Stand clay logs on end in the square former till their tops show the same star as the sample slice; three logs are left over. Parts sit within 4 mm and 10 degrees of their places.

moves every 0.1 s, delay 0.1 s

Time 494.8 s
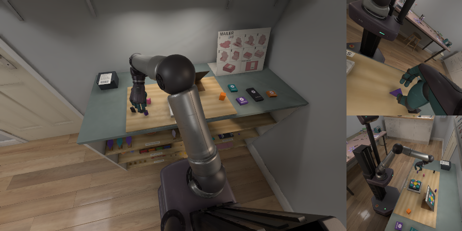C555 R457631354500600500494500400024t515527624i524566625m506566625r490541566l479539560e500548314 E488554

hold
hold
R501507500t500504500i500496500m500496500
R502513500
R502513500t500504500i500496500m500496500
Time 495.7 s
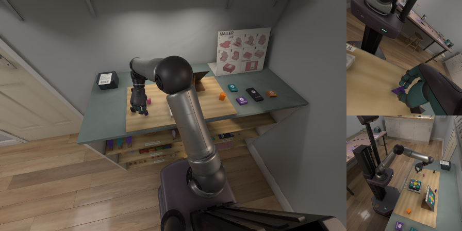C555 R457635354499600500494500400011t515533624i524559625m506559625r490541566l479539560e500549315 E488554

Rt500504500i500496500m500496500
Rt500499500i500495500m500498500
R501498499t500504498i500499499
R501491499500501499500t501511496i499497498m500497498r500500498l500501498e498499496
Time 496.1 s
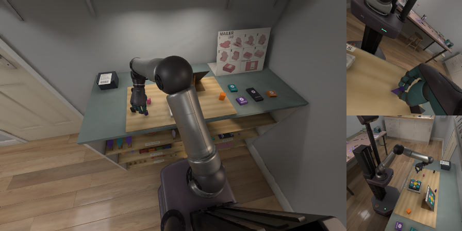C555 R457635354499600500494500400007t515534625i524555626m506556625r490541566l479539560e500549315 E488554

R502481499500503499500t502518494i498495498m500494497r500500497l501500497e500495493
R508466502502510500500i498493497m500493496r500500497l501501497e508487487
R516455505504518500500i498492497r500500497l501501498
R529454511506527499500t501514495r500500497l500500498
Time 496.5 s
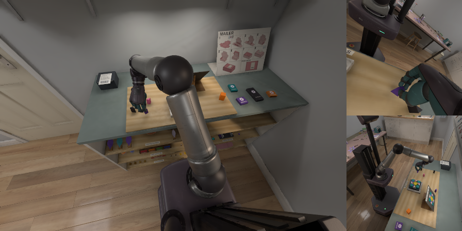C555 R458629355500600501488501401004t516538623i523557625m506556625r490541563l479540556e502546311 E488554

R540460516507534498500r500500497l500500498
R547472520508538497500r500500497l500500498
R550482522508540496500
R551490523507540495500r500501497l500501498
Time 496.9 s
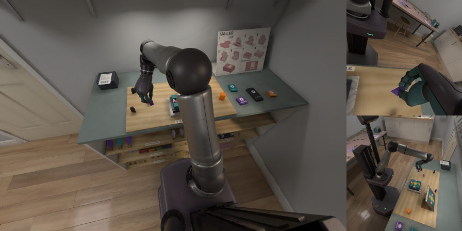C555 R470616361505600509452510413004t516538623i523557625m507556625r490540559l479540554e511538303 E488554

R552494523507540494500
R553497524506540493500
R555499525505540493500r499501499l500501499
R556500526504537493500e506498495
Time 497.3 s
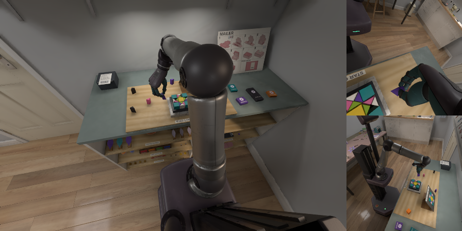C555 R488615369517598511419520444004t516538623i523557625m507556625r490541557l478541552e516535298 E488554

R555501526504533493500
R545503521503524494500
R533505515502516496500
R519504508501508498500
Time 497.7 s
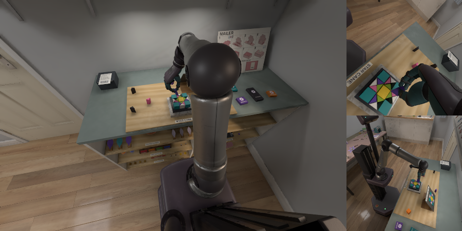C555 R504615377527596507407528476004t516538623i523557625m507556625r490542556l478542551e517535299 E488554

hold
hold
hold
hold
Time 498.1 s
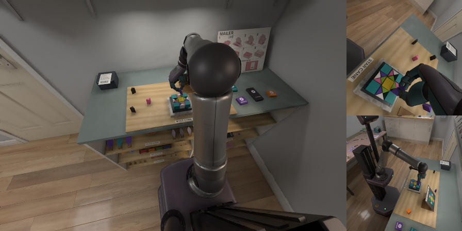C555 R508616378528596506406529481004t516538623i523557625m507556625r490542556l478542551e518535300 E488554

R500503499500499501500
R500506499500499502500
R500508499500499502500
R500507499
R499504498
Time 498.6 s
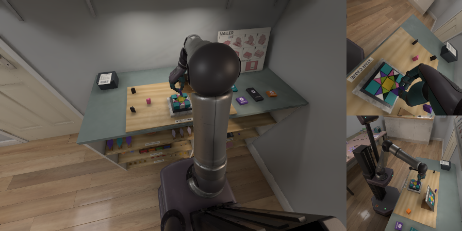C555 R508618378527596506406527480004t516538623i523557625m507556625r490542556l478542551e518536300 E488554

R499502498500500502500t500513495i499492497m499492496r500501499
R502502499499500507500
R506503500498500513500
R507503501498500512500
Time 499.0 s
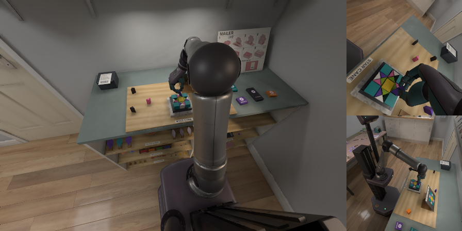C555 R507619378523597506405523480004t515538623i524556625m506556625r490543556l478542551e519536301 E488554

hold
hold
hold
hold
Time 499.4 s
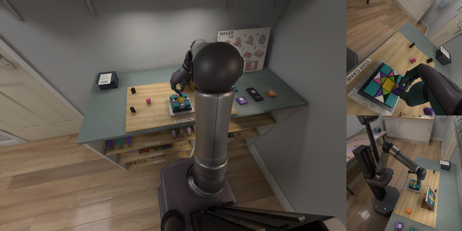C555 R508620378514599504403515479004t515538623i524556625m506556625r490543556l478542551e520537303 E488554

hold
R505505500499500507500
R509511500497500513500
R511516501497500515500
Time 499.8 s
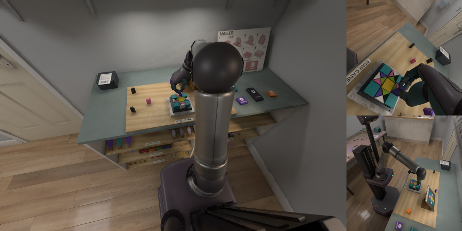C555 R509621378511599504403511479004t515538623i524556625m506556625r490543556l478542551e522537305 E488554

R509516501498500513500
R505511500499500508500
R503507499499500505500
hold
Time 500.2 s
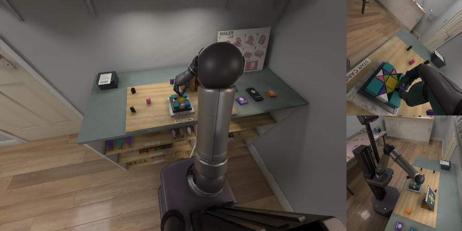C555 R510626379497600501402497479004t515538623i524556625m506556625r490543556l478542551e524539309 E488554

hold
hold
hold
Rt500507498i499496499m500496498
Rt500499500i500499500m500499500
